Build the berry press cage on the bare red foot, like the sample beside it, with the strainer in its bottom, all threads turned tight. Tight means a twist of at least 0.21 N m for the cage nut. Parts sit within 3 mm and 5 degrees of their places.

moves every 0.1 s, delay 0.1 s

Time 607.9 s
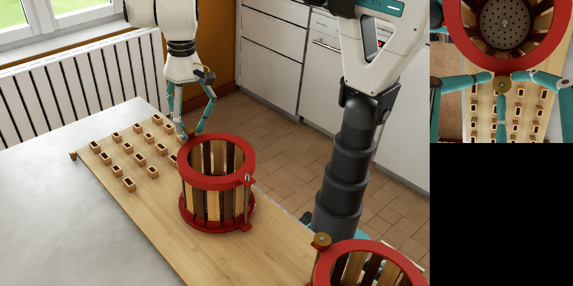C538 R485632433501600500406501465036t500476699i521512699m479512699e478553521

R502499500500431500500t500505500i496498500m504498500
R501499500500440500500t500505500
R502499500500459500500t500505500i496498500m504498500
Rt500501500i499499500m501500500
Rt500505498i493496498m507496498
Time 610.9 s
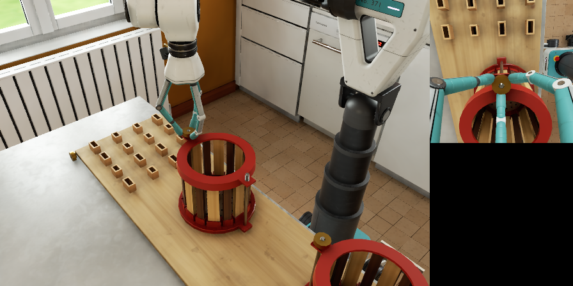C538 R485633432499600500599501489024t500482698i516509699m483509699e480542519

R502498500500576500500
R502498500500575500500
R502498500500569500500m516491494
R502498500500560500500t500509498i488493496m512493496e503492500
R502498500500542500500t500503499i496498499m504498499
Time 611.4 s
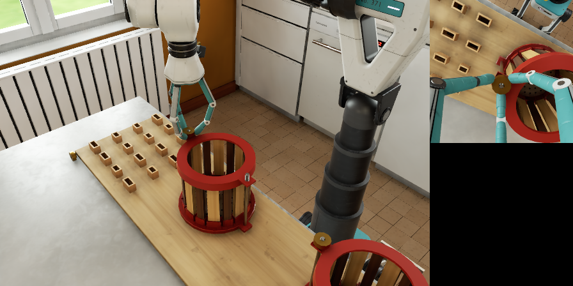C538 R485633433500600500545500411024t500482698i516509699m483509699e482538518

R502498500500525500500t500499500i501500500m499500500
Rt500499500i501501500
Rt500498500i501501500m498500500
Rt500498500i501502500m498500500
Rt500498500i501501500m498501500
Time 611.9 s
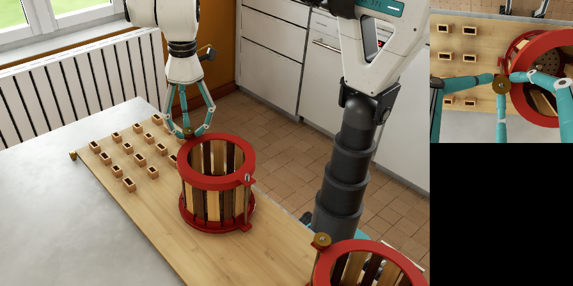C538 R485633433500600500524500403031t500479699i518511699m480511699e482537518

hold
Rt500499500i502501500
R501499500500492500500t500498500
R501499500500479500500i502501500
R501499500500461500500
R502499500500444500500t500499501m499501500e497509503
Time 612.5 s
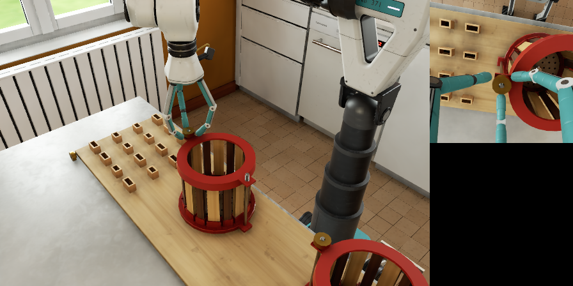C538 R485633433500600500536500407035t500476699i521512699m479511699e482538518

R502499500500433501500
R502498499500427501500
R502499500500425501500
R502499499500424500500e496512505
R501499500500424500500
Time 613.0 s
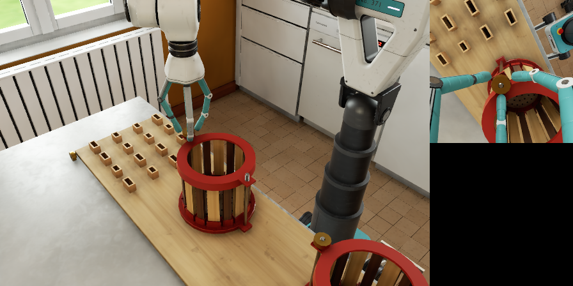C538 R485633432500600500597500475036t500475700i521512699m478512700e480542519

R502499500500424500500
R502498500500424500500e497511505
R502499500500424500500
R501499500500424501500e498508503
R501499500500424501500
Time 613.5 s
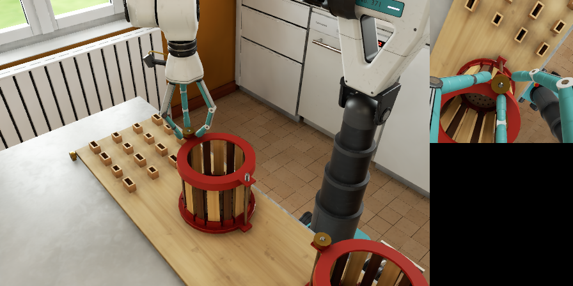C538 R485633433500600500560500580036t500475700i521512699m478512700e479546520

R502499500500423500500
R502499500500423500500e498509503
R501499500500424500500
R501499500500424500500
R502498500500424500500e498509503
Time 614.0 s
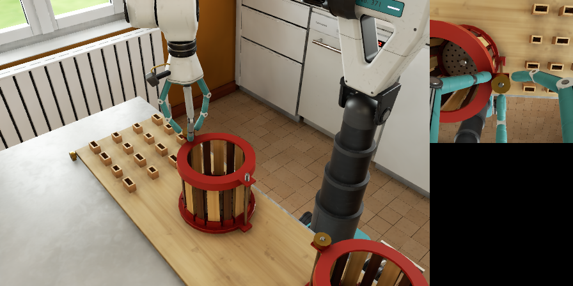C538 R485633433500600500468500595036t500475700i521512699m478512700e478549521

R502498500500424500500
R502499499500424500500e499506501
R502499499500424500500
R501499499500424500500
R502499500500423500500e499506502
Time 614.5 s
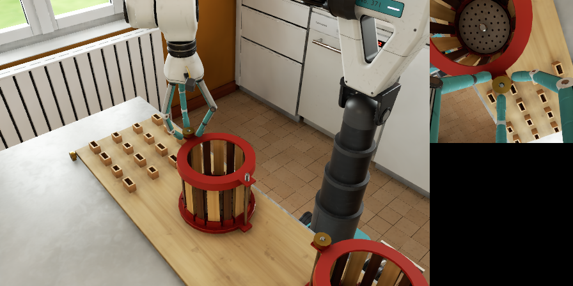C538 R485633432501600500402501518036t500475700i521512699m478512700e478552520

R501499500500423500500
R502499500500424500500
R502499500500428500500t500506500i496497500m504498500
R502499500500435500500e499506502
R502499500500450500500t500506500i496497500m504498500
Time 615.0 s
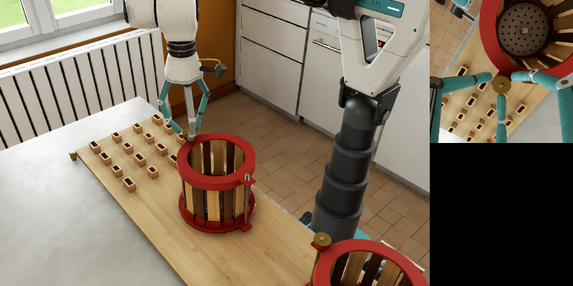C538 R485633433501600500435500424031t500479700i519511699m480511700e477554520

R502498500500469500500t500503500i499500500m504497500
Rt500504499i495497499m504498499
Rt500508497i490494497m510495497
R501499499500506500500t500510496i487492495m514494495
R501499499500521500500
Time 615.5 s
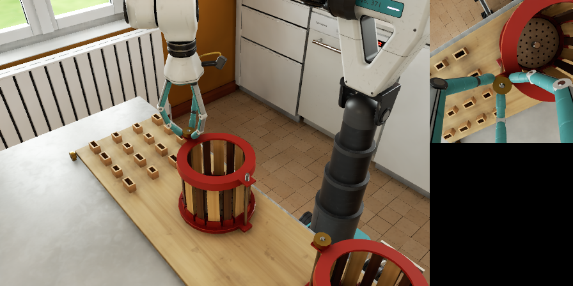C538 R485633433501600500466501406025t500482699i517510700m482509700e477555521

R502499499500539501500
R502498499500556501500i487495496m512495496e501495502
R502498499500567501500m511493496
R501498499500573500500
R501499500500575500500t500511497i484496495m513491495e501495503
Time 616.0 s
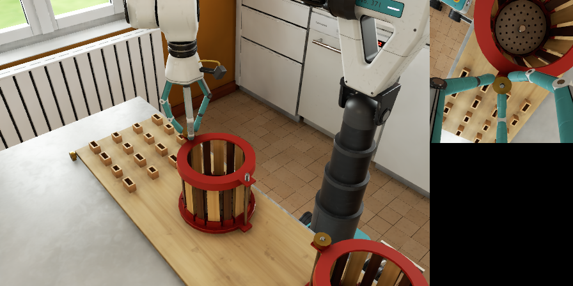C538 R485633433500600500411500454025t500482699i518508699m484510699e477554520

R501499500500576500500i482495494m514491494
R501498500500576500500t500513496i480495494m516490494
R501498500500576500500e501495504
R501498501500576500500
R501498501500576501500e502492503
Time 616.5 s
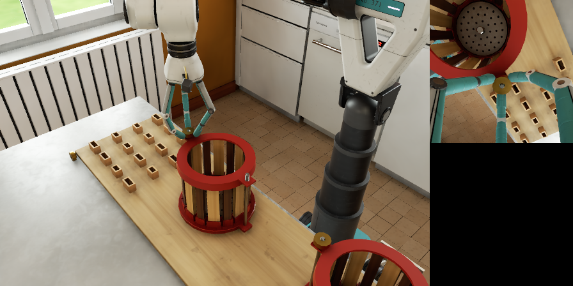C538 R485633432501600500411501546024t500483699i517508699m483509699e478552520

R501499501500576501500
R501498501500576500500
R501498502500576500500e502493502
R502498502500576500500
R502498501500576500500
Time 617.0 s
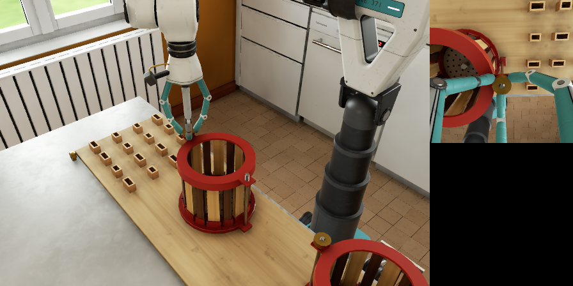C538 R485633432500600499498501600024t500482699i517508699m483509699e478549521

R502499501500576500500e502492501
R502498501500576500500i481496494
R503498501500576500500
R503499501500576500500e503490499
R503499501500576500500m518491493
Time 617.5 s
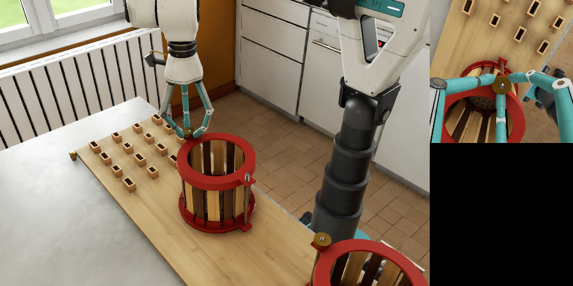C538 R485633432499600499586501550024t500483699i516509699m483509699e479546520

R503498500500576500500
R503498500500576500500
R503498500500576500500e503490498
R503498499500576499500
R503498499500572500500
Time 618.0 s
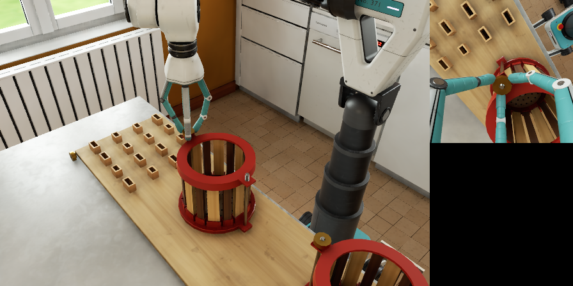C538 R485633433499600500586501449024t500483699i516510699m482509699e481541519

R502498499500565500500
R502498499500551500500t500506498i490497497m510496497e503493499
R502498499500533500500t500499500i500500501m500500501
R502498499500517500500i501501500m499500500
R502499499500507500500t500499500i501501500m498500500
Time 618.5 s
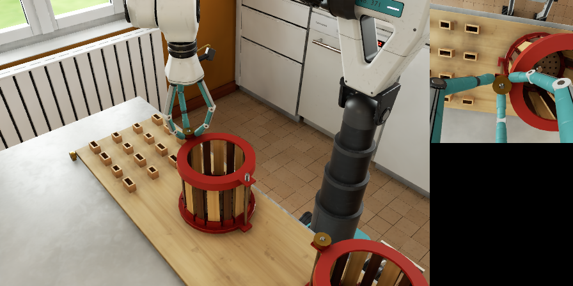C538 R485633433500600501528501404027t500481699i518509700m482510700e482538518

Rt500499500i501502499m498501499
Rt500498500i502502500m498501500
R501499500t500497500
hold
R501497500t500498500i501500500
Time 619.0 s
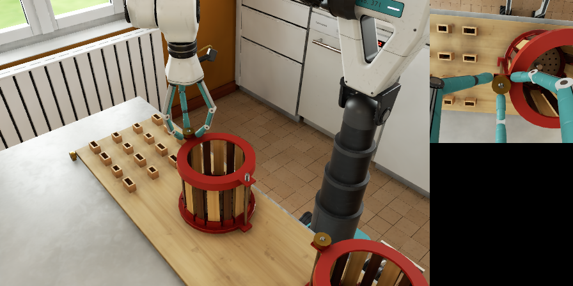C538 R485633432500600501524501403033t500478699i519512699m479511700e482537518

R502488500i501500500m500501500
R501479500t500497500i503501500m498502500
R495476502500497501500t500494500i505503500m496503500
R486480505499494501500
R471488509499488501500
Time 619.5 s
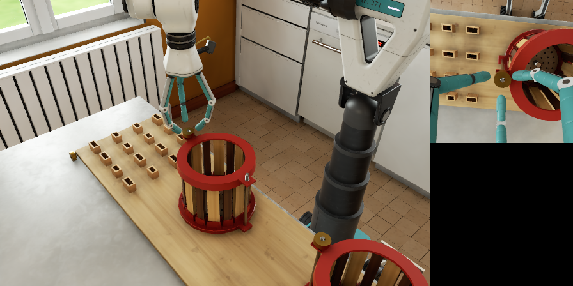C538 R484627433500600500526501403042t500472699i524514700m476513700e483536519

R456494513499483501500
R444497517499478502500
R437499519499475503500
R435499520499471503500e497513515
R434499520499469504500
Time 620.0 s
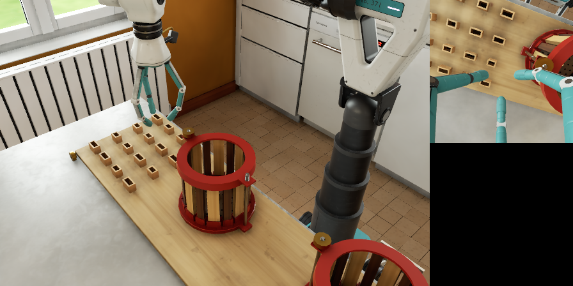C538 R464626439498600498550499414045t500471699i525515700m475514700e482540526

R434499520500466504500
R433499519500465505500
R433498519500463505500
R434499520500462506500
R434499520500462506500
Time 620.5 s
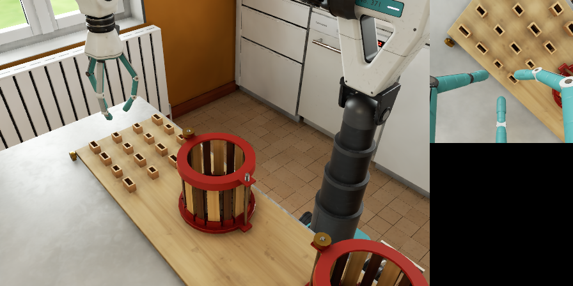C538 R433626447494600495587503452045t500471699i525515700m475514700e480546529

R434501520500462506500
R435507520501462507500
R437515519501462507500
R444528517502463507500
R452541514502464507500
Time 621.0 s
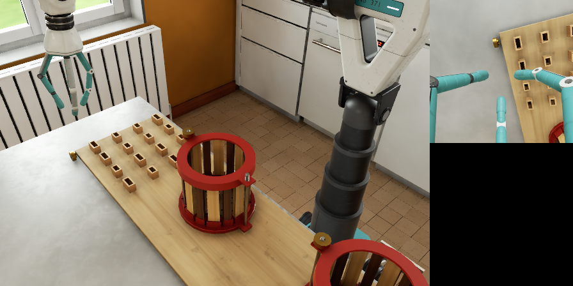C538 R408629455491599492600509497045t500471699i525515700m475514700e478552525

R465553511502466507500
R477561508502468507500
R488564505501471507500
R496563503501473506500e498531498
R500554502501477506500e498527499
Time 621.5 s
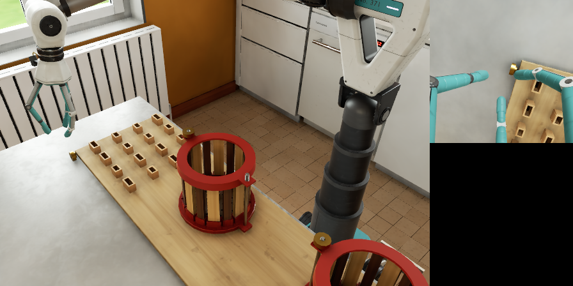C538 R395652458487599489589516542045t500471699i525515700m475514700e476565520

R502541500502480505500
R503524500501487503500
R503512500
hold
hold
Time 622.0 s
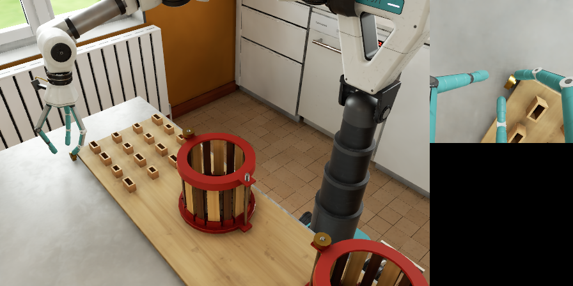C538 R395666458485598488577519560045t500471699i525515700m475514700e476572520

hold
hold
hold
R502497500
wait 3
R503504501500500501500
R503511501500499501500
R504517501
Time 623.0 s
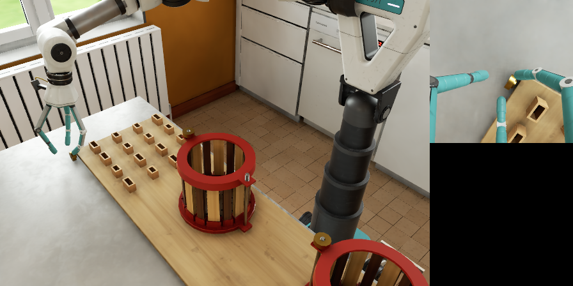C538 R395666458485598488577520560045t500471699i525515700m475514700e476572520

R503518501t500502500i498498500m503498500
R503514500t500508500i496497500m505497500
R502509500t500509500i496497500
Rt500504500i495498500m505497500
Rt500503500i495498500m504498500
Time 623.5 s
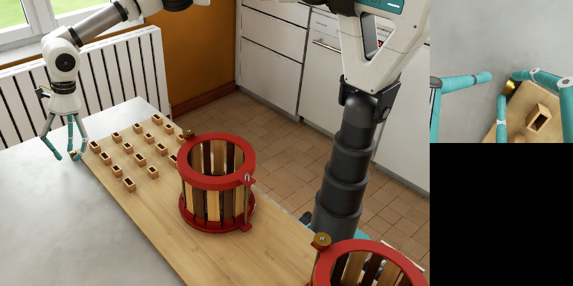C538 R395673459484598488577520561034t500478699i522512700m479512700e476576520

Ri497499499m503499499
Rt500506498i493496497m508496497
Rt500505498i492496497m509496497
hold
hold
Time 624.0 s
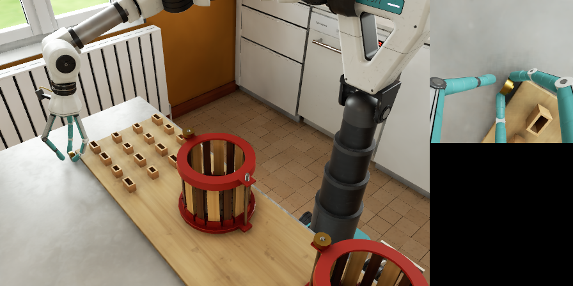C538 R395673459484598488577520561025t500484698i520509699m482508699e476576520

R503488500i492498498
R504478499
R511468493499495499500
R520464487497489497500
R530464479495481496500
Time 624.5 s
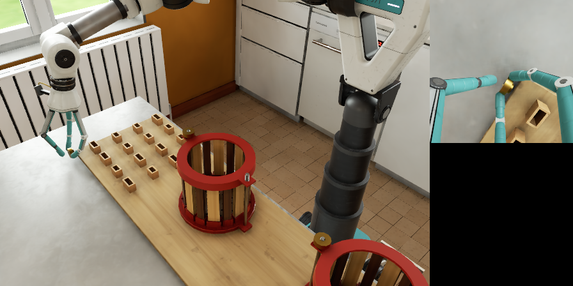C538 R396668458485598487576520562025t500485697i520509699m482508699e476573521

R537466473492475494500
R542473468490469494500
R545481466487465494500
R547490464484462495500
R547495464482461497500
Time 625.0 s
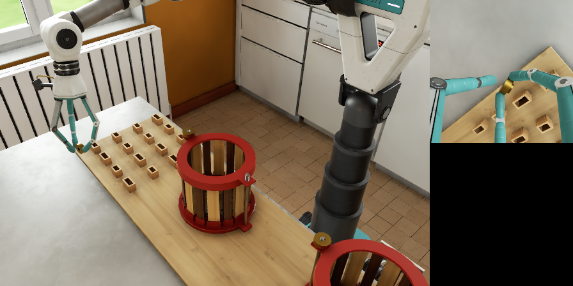C538 R410657446498596474552523582025t500485697i520509699m482508699e476571526

R548498464479460499500
R548499465477461500500
R548500465476462501500e504527502
R548500465475465503500e503525501
R548501465475468504500
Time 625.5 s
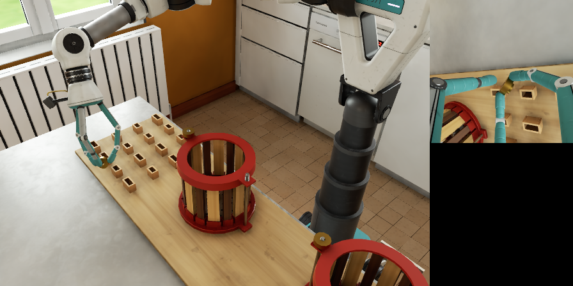C538 R433655428523584451499551586025t500485697i520509699m482508699e477581529

R548502465475472505500
R547504465477476505500
R546508465480481504500
R543517467486487503500
R538525470
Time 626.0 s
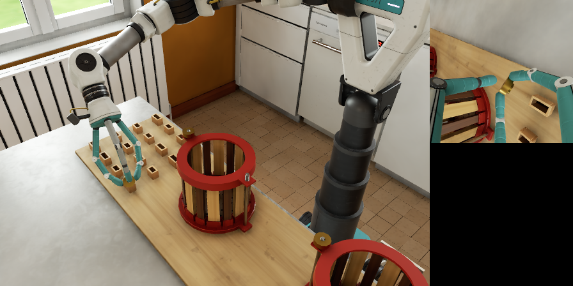C538 R450656414537570438469572563025t500485697i520509699m482508699e479590529

R530529476
R522526482
R514517490
hold
hold
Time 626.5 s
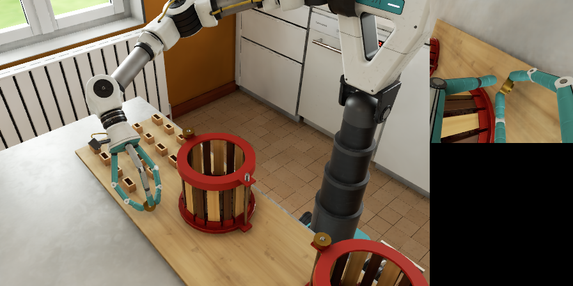C538 R462666405540566436465575556025t500485697i520509699m482508699e480597525

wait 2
R501499500
R501500500m507499498
R501503500t500499501i494499499m506499499
R502507500m505500499
R501508502t500498501i495500499
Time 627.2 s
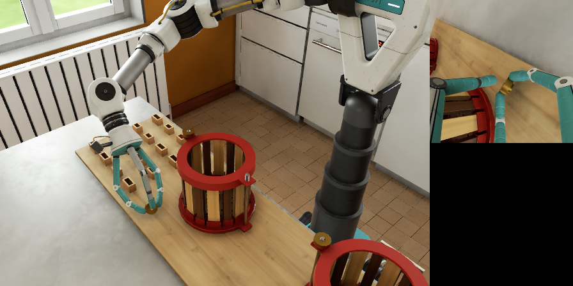C538 R462667404540566436465575556025t500485697i520509699m482508699e480598524

R499507504m504500499
R498505506i496500499
R498503506t500499500
R498503506
R498502505m504500499
